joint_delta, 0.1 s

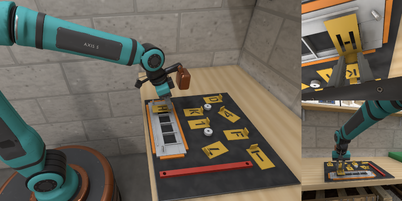R joints -33 -10 122 -6 48 16, 528 282 53, 32 12 -94, -35 94 0, 23. Camera 605 -294 507, -21 77 -60, 97 24 -3

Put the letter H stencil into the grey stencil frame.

R500501503499496501477
